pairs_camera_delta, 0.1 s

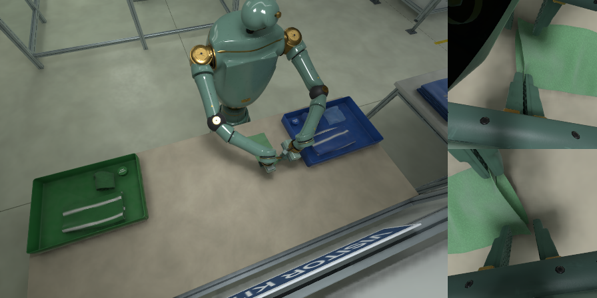R 246 100 1150, 18 33 92, 34 86 -38, 32. L 321 54 1147, -35 49 80, -33 -86 38, 2. Base. Camera 1094, 4 -46 -89

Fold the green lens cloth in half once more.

R: position x=+0 y=+5 z=+11 rotation rx=-0.1 ry=+0.1 rz=+0.0 | L: position x=+0 y=+0 z=+0 grip=+3 | base forward=+0 left=+0 turn_left=+0.0
